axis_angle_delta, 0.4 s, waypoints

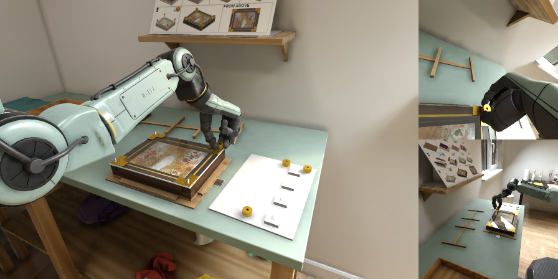R 643 211 71, 0 0 -100, 100 -8 0, 10, tips 20 41 148, 31 70 150, 8 70 149, -13 52 67. Base. Camera 242 -281 411, 53 71 -46, 79 -61 -3

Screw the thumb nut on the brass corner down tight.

position: -0.3 0.2 0.2; rotation: -0.02 0.00 -1.00 21.0; gripper: 0.0; thumb: 0.2 2.4 -0.9; index: -0.3 -1.3 -0.5; middle: -0.1 -1.3 -0.6; ring: 0.0 0.0 0.0
base: 0.0 0.0 0.0
